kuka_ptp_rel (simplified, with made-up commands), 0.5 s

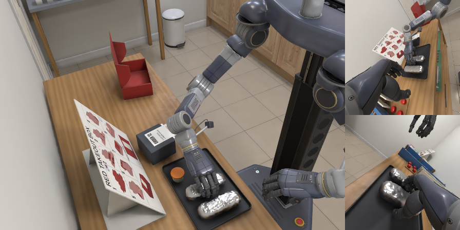R joints 6 46 -54 71 75 -66 -54, 460 130 32, -1 24 -97, -6 97 24, 74, tips 15 2 124, 21 91 125, 4 91 125, -13 92 122, -27 93 108. L joints 100 60 -60 108 105 -92 -45, 353 345 192, 13 -16 -98, -62 76 -21, 50, tips 15 -15 125, 21 -79 125, 4 -80 125, -12 -80 122, -27 -82 109. Torso joints 587. Base. Camera 768 652 916, -27 -69 -67, -91 41 -6

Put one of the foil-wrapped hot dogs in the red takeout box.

R: GRIP(36.6)
R: SET_thumb({thumb_x 0.0, thumb_y 13.9, thumb_z 0.1})
R: SET_index({index_x 0.0, index_y -12.4, index_z 0.1})
R: SET_middle({middle_x 0.0, middle_y -21.7, middle_z 0.1})
R: SET_ring({ring_x 0.0, ring_y -21.1, ring_z 0.0})
R: SET_little({little_x 0.1, little_y -25.6, little_z 0.9})
L: GRIP(49.9)
